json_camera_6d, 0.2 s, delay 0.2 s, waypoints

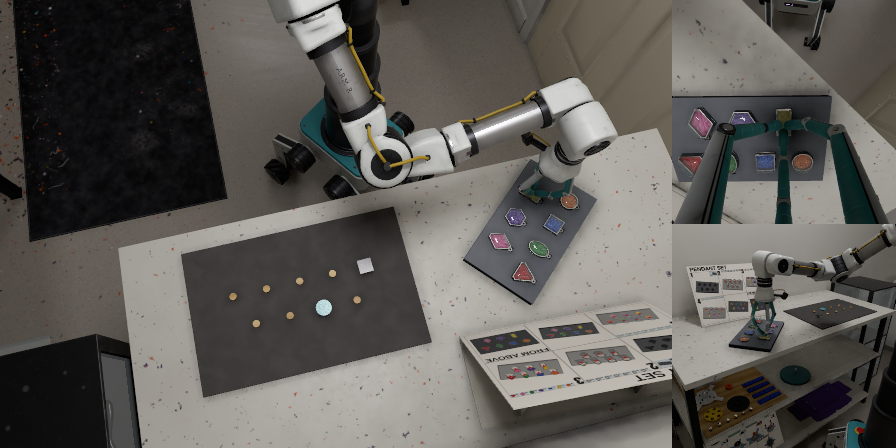R 451 -76 1280, 1 30 95, 92 -39 12, 3, tips 0 -9 198, 7 3 198, -6 3 198. Base. Camera 1242, -1 -31 -95
{"arm": {"position": [0.451, -0.076, 1.280], "rotation": [-0.403, -0.871, 0.281, 0.915, -0.386, 0.116], "gripper": 0.003, "thumb": [0.000, -0.009, 0.198], "index": [0.007, 0.003, 0.198], "middle": [-0.006, 0.003, 0.198]}, "base": [0.000, 0.000, 0.000]}

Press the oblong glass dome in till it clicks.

{"arm": {"position": [0.451, -0.072, 1.295], "rotation": [-0.404, -0.872, 0.277, 0.915, -0.386, 0.119], "gripper": 0.001, "thumb": [0.000, -0.007, 0.197], "index": [0.003, 0.001, 0.197], "middle": [-0.003, 0.002, 0.197]}, "base": [0.000, 0.000, 0.000]}
